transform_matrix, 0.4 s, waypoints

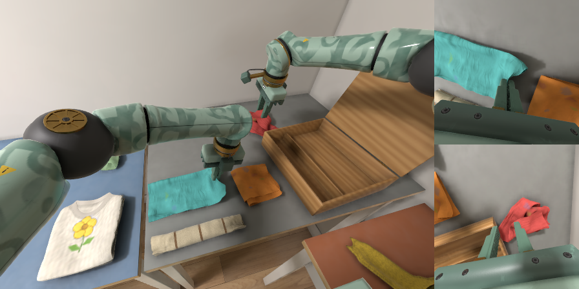R 634 -305 146, 17 0 -99, 99 -1 17, 30. L 470 -92 50, -1 21 -98, 4 -98 -21, 2. Base. Head -14 46. Camera 174 -20 503, 68 -17 -72, -25 -97 0
right matrix: 0.005 0.985 0.171 0.634 1.000 -0.006 0.000 -0.305 0.001 0.171 -0.985 0.146; gripper: 0.030
left matrix: 0.999 0.038 -0.005 0.470 0.038 -0.978 0.207 -0.092 0.003 -0.207 -0.978 0.050; gripper: 0.002
base: 0.000 0.000 0.000
head: -0.251 0.798

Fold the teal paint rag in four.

right matrix: 0.005 0.985 0.170 0.634 1.000 -0.005 0.000 -0.305 0.001 0.170 -0.985 0.146
left matrix: 1.000 0.021 -0.007 0.469 0.022 -0.988 0.152 -0.067 -0.004 -0.152 -0.988 0.083; gripper: 0.000
head: -0.248 0.799
